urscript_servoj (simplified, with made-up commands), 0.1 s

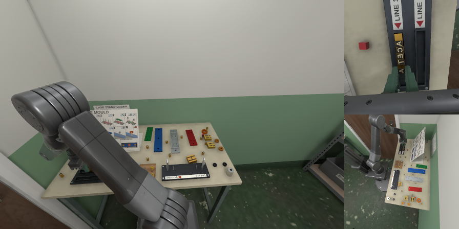R joints -64 46 83 0 51 -26, 350 440 43, 0 -1 -100, -100 0 0, 12. Torso joints 418. Base. Camera -81 -3 678, 83 -6 -56, -7 -100 0
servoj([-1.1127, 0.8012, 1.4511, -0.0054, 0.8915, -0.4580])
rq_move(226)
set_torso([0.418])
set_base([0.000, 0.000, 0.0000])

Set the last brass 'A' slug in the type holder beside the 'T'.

servoj([-1.1114, 0.8116, 1.4568, -0.0055, 0.8753, -0.4590])
rq_move(255)
set_base([0.000, 0.000, 0.0001])
